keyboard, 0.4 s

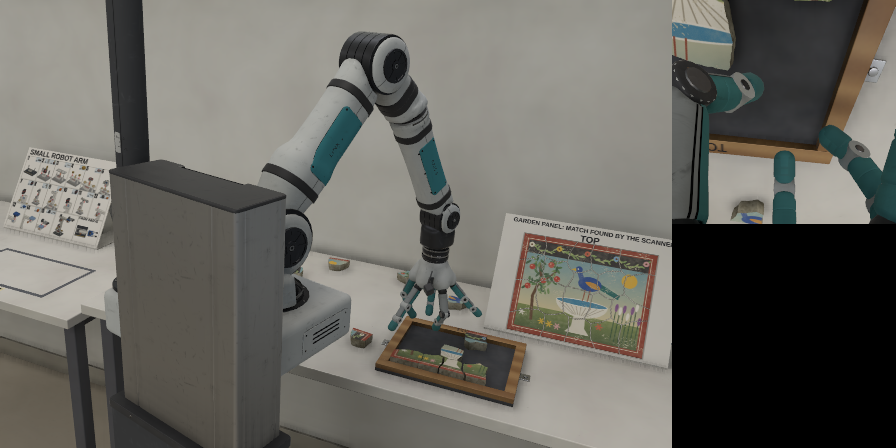R 250 667 1271, 0 100 2, -38 -1 93, 56, tips 0 -36 147, 113 -37 129, 21 29 147, -21 30 147, -112 -36 130. Base. Camera 746, 2 33 94, 100 -5 0

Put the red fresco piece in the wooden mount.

> a47 f3 w2 e28
